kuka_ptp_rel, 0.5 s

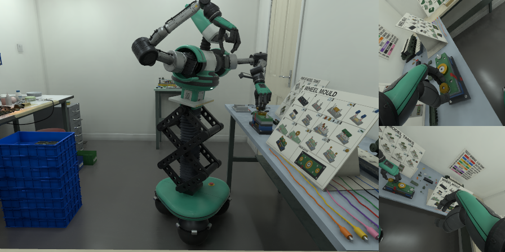R joints 73 104 -16 121 115 -90 15, 334 -344 1202, 1 0 -100, 97 26 1, 24, tips 15 27 125, 23 66 126, 6 67 125, -10 40 66, -21 39 59. L joints 106 40 -104 124 65 -50 43, 416 -23 906, 0 0 -100, -62 79 0, 31, tips 16 -24 124, 23 -70 125, 7 -70 125, -10 -40 65, -21 -39 59. Torso joints 220. Base. Camera 743 -1418 1164, -47 84 -26, 87 49 2

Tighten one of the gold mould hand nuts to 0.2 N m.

R: PTP_REL {A1 0.05, A2 0.07, A3 -0.22, A4 0.17, A5 -0.03, A6 0.17, A7 0.04}
R: GRIP(23.9)
L: PTP_REL {A1 -3.67, A2 -14.99, A3 3.77, A4 -1.09, A5 -10.43, A6 -37.75, A7 55.23}
L: SET_little({little_x 0.2, little_y 0.1, little_z 0.9})
SET_torso({t1 0.9})
